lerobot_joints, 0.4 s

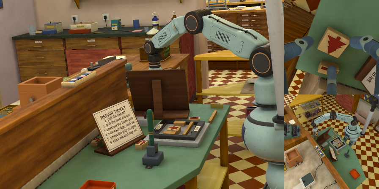R joints 30 58 57 3 61 -119, 564 -330 54, 0 0 -100, 4 100 0, 65, tips 0 -41 147, 35 21 146, -35 21 146. Torso joints 299. Base. Camera -141 1678 650, 35 -90 -26, -94 -34 -8
{"j1.pos": 29.7, "j2.pos": 57.6, "j3.pos": 56.7, "j4.pos": 3.5, "j5.pos": 60.6, "j6.pos": -118.8, "grip.pos": 46, "thumb_x.pos": 0.0, "thumb_y.pos": -41.0, "thumb_z.pos": 146.5, "index_x.pos": 34.9, "index_y.pos": 20.6, "index_z.pos": 146.2, "middle_x.pos": -34.9, "middle_y.pos": 20.7, "middle_z.pos": 146.3, "t1.pos": 299.2, "forward.pos": 0.0, "left.pos": 0.0, "turn_left.pos": 0.0}

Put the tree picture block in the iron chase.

{"j1.pos": 29.7, "j2.pos": 59.0, "j3.pos": 57.4, "j4.pos": 4.1, "j5.pos": 58.5, "j6.pos": -119.8, "grip.pos": 46, "thumb_x.pos": 0.0, "thumb_y.pos": -41.2, "thumb_z.pos": 146.5, "index_x.pos": 35.0, "index_y.pos": 20.8, "index_z.pos": 146.2, "middle_x.pos": -34.8, "middle_y.pos": 20.3, "middle_z.pos": 146.2, "t1.pos": 299.2, "forward.pos": 0.0, "left.pos": 0.0, "turn_left.pos": 0.0}
